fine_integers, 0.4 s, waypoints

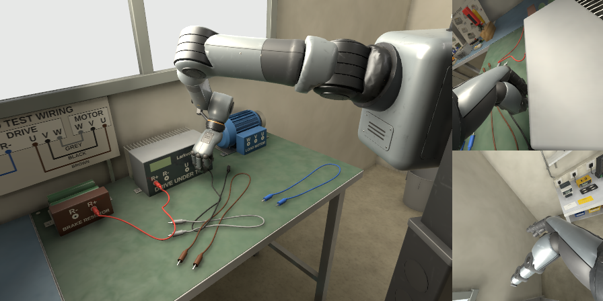R 444 -308 567, 76 52 -39, 42 -85 -31, 96, tips 17 -13 122, 29 106 123, 6 107 125, -18 107 121. L 411 490 52, 15 0 -99, 78 -62 12, 0, tips 14 -41 122, 24 -57 126, 6 -50 124, -13 -40 59. Base. Camera -473 519 566, 88 -11 -46, -14 -99 -3
44418,-30774,56718,-22442,-2857,-13396,9600,1684,-1271,12193,2906,10596,12350,560,10699,12461,-1797,10678,12108,41091,48989,5214,27637,13368,2099,0,1373,-4086,12208,2432,-5663,12588,560,-5024,12384,-1327,-4016,5862,0,0,0

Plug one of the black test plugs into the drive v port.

44457,-30821,56684,-22441,-2853,-13390,9600,1682,-1267,12194,2905,10593,12350,560,10697,12462,-1797,10676,12109,42674,49124,5144,28518,13423,2222,24,2102,-6903,10733,2213,-3435,11596,560,-3424,11483,-1332,-4208,5650,15,0,-12
